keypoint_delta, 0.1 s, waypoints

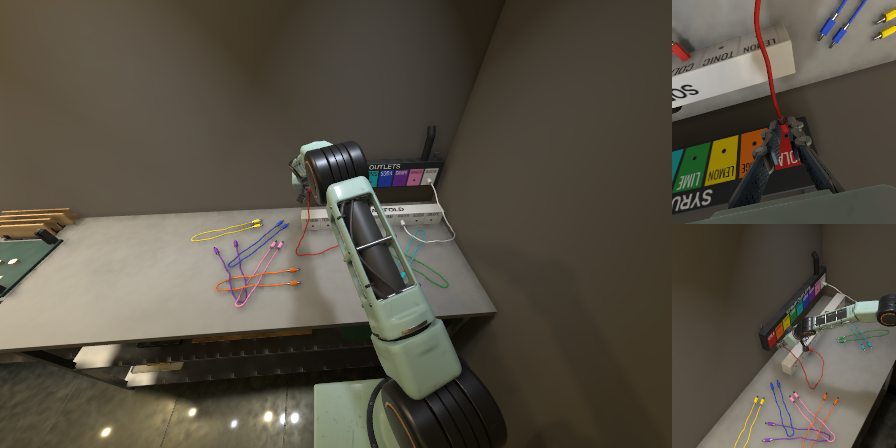R -117 571 810, -4 77 64, -100 0 -7, 14. Base. Head -4 44. Camera 756, 0 69 72, 100 0 0

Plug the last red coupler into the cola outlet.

R505501516484500499512500501 B500500500 E501501
